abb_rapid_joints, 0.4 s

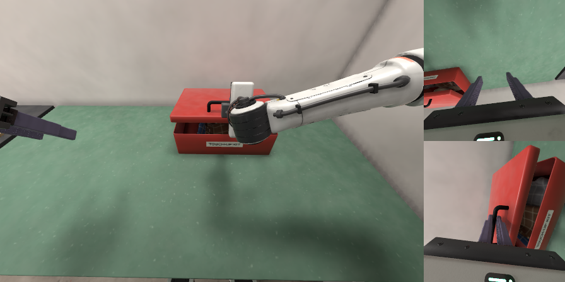R joints 110 23 -113 118 32 -81 20, 588 -70 1015, 91 -2 -40, -40 1 -91, 12. L joints 142 93 -112 131 88 -88 37, 408 379 1040, 53 -1 -85, 2 100 0, 70. Torso joints 311. Base. Head 0 46. Camera 150 0 1281, 70 0 -72, 0 -100 0
T_ROB_R: MoveAbsJ [109.9,23.1,-113.4,117.7,32.3,-81.4,20.0], vmax, fine, tool0;
T_ROB_R: g_MoveTo 12.0;
T_ROB_L: MoveAbsJ [141.9,92.9,-112.2,130.8,88.3,-88.4,37.1], vmax, fine, tool0;
T_ROB_L: g_MoveTo 69.8;
Set_torso [310.5];
Set_base [0.0,0.0,0.0];
Set_head [0.1,45.8];

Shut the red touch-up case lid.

T_ROB_R: MoveAbsJ [107.3,21.9,-115.3,118.6,27.6,-83.8,22.9], vmax, fine, tool0;
T_ROB_R: g_MoveTo 9.5;
T_ROB_L: MoveAbsJ [141.8,92.9,-112.2,130.7,88.2,-88.4,37.1], vmax, fine, tool0;
Set_base [-0.1,0.0,0.0];
